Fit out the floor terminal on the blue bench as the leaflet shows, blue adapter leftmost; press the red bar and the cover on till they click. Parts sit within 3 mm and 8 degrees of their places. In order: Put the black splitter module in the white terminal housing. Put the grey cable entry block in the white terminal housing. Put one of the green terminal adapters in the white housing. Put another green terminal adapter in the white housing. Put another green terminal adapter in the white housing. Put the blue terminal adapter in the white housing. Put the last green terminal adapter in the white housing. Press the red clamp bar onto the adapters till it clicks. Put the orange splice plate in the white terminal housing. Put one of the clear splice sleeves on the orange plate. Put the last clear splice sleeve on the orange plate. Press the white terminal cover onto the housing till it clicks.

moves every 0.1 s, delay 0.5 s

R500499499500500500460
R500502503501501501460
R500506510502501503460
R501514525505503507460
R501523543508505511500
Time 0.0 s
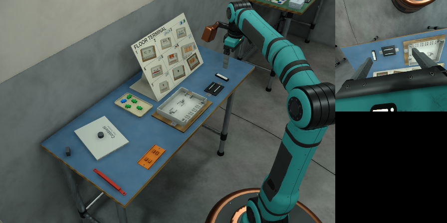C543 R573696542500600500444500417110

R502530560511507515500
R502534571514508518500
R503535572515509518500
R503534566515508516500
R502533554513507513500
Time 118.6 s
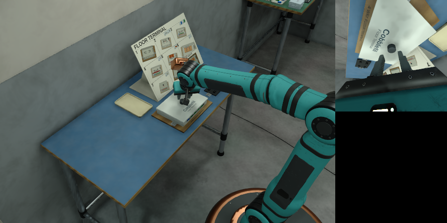C543 R522728518494590544401500486038

R505490494
hold
hold
R501499499
hold
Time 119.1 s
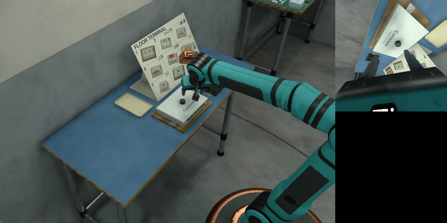C543 R529714508494590544401500486070

hold
hold
hold
hold
hold
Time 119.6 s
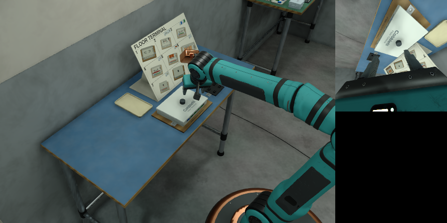C543 R530713508494590544401500486070

hold
hold
hold
hold
hold
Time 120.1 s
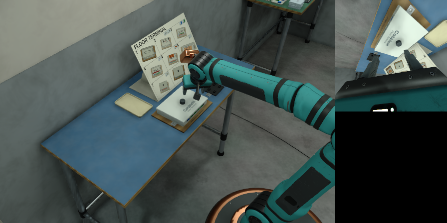C543 R530713508494590544401500486070

done
